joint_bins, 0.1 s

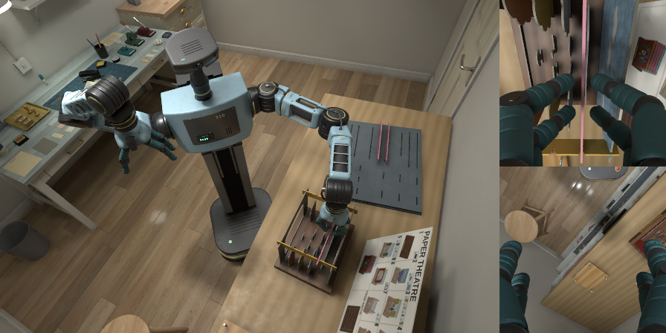R joints -21 147 64 81 -37 115 136, 367 -185 570, 0 0 -100, 0 100 0, 112, tips 19 -66 131, 19 66 131, -19 66 131, -19 -66 131. L joints 86 44 -77 72 -97 99 74, 570 295 233, 0 1 -100, 68 73 1, 14, tips 19 15 132, 19 -15 131, -19 -15 131, -19 15 131. Torso joints 770. Base. Camera 949 36 1162, -61 5 -79, 25 96 -13

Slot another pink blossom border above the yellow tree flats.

128 128 128 128 128 128 128 255 128 128 128 128 128 128 128 128 128 128 128 128 127 141 130 141 131 130 129 33 128 128 128 128 128 128 128 128 128 128 128 128 128 128 128 128
